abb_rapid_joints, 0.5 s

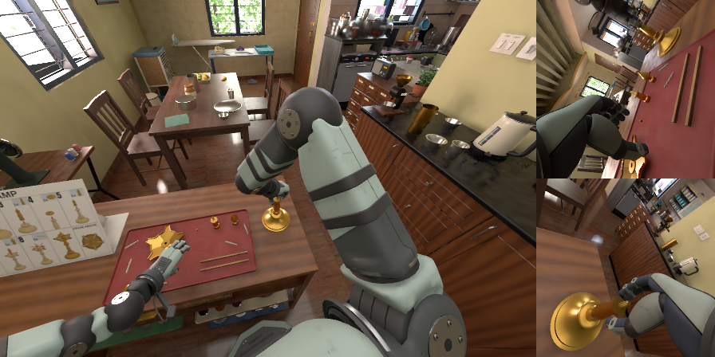R joints 131 0 18 110 51 -11 68, 483 -262 1000, 0 0 -100, 31 -95 0, 37, tips 14 13 104, 21 63 105, 5 64 106, -9 35 49. L joints 100 51 35 130 -22 38 -111, 446 113 951, 41 -10 -91, -63 68 -36, 52, tips 13 -7 105, 18 -72 105, 3 -72 105, -10 -72 102. Torso joints 813. Base. Head -27 46. Camera 126 -35 1548, 62 -32 -72, -46 -89 0
T_ROB_R: MoveAbsJ [131.0,-0.3,18.1,109.5,51.4,-11.1,67.7], vmax, fine, tool0;
T_ROB_R: g_MoveTo 37.5;
T_ROB_R: Set_thumb [13.5,13.4,104.0];
T_ROB_R: Set_index [20.7,63.3,105.3];
T_ROB_R: Set_middle [5.1,63.6,105.7];
T_ROB_R: Set_ring [-9.0,34.8,49.3];
T_ROB_L: MoveAbsJ [99.7,51.0,34.8,130.3,-21.6,38.4,-111.2], vmax, fine, tool0;
T_ROB_L: g_MoveTo 52.2;
T_ROB_L: Set_thumb [12.6,-6.8,104.7];
T_ROB_L: Set_index [17.8,-71.7,105.1];
T_ROB_L: Set_middle [3.5,-71.6,105.3];
T_ROB_L: Set_ring [-10.4,-72.5,102.2];
Set_torso [813.0];
Set_base [0.0,0.0,0.0];
Set_head [-27.5,45.8];

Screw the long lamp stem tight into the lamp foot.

T_ROB_R: MoveAbsJ [140.0,15.6,5.6,125.1,19.3,23.0,5.0], vmax, fine, tool0;
T_ROB_R: g_MoveTo 37.8;
T_ROB_R: Set_thumb [13.0,14.2,104.2];
T_ROB_R: Set_index [19.7,64.1,105.3];
T_ROB_R: Set_middle [5.0,64.4,105.6];
T_ROB_R: Set_ring [-8.5,34.0,54.9];
T_ROB_L: MoveAbsJ [100.0,51.0,34.8,130.4,-21.3,38.5,-111.0], vmax, fine, tool0;
T_ROB_L: g_MoveTo 52.4;
T_ROB_L: Set_thumb [12.7,-6.6,104.7];
T_ROB_L: Set_index [17.7,-71.9,105.1];
T_ROB_L: Set_middle [3.4,-72.0,105.3];
T_ROB_L: Set_ring [-10.5,-72.9,102.1];
Set_base [0.0,0.1,0.0];
